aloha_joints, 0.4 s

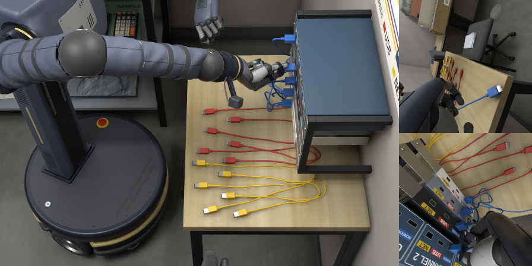R joints 128 6 -140 93 33 0 -66, 637 97 244, 68 73 1, -9 10 -99, 0, tips 14 37 124, 16 56 126, 7 45 63, -10 43 56, -22 42 51. L joints 80 95 -97 138 90 -33 -60, 383 262 79, 50 3 -87, -6 100 0, 19, tips 17 -23 106, 17 -71 107, 6 -43 74, -10 -40 66, -22 -39 60. Torso joints 646. Camera 886 -827 1394, -26 49 -84, 90 43 -3
[1.400, 1.657, -1.701, 2.401, 1.565, -0.572, -1.056, 0.20, 0.017, -0.023, 0.106, 0.017, -0.071, 0.107, 0.006, -0.043, 0.074, -0.010, -0.040, 0.066, -0.022, -0.039, 0.060, 2.239, 0.106, -2.436, 1.627, 0.570, -0.008, -1.157, 0.00, 0.014, 0.037, 0.124, 0.016, 0.056, 0.126, 0.007, 0.045, 0.063, -0.010, 0.043, 0.056, -0.022, 0.042, 0.051, 0.646]

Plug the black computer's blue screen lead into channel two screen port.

[1.400, 1.654, -1.701, 2.397, 1.567, -0.572, -1.057, 0.20, 0.017, -0.023, 0.106, 0.017, -0.071, 0.107, 0.006, -0.043, 0.074, -0.010, -0.040, 0.065, -0.021, -0.039, 0.059, 2.230, 0.095, -2.443, 1.600, 0.570, 0.007, -1.154, 0.00, 0.019, 0.071, 0.106, 0.024, 0.020, 0.106, 0.007, 0.045, 0.063, -0.010, 0.043, 0.056, -0.021, 0.042, 0.051, 0.646]
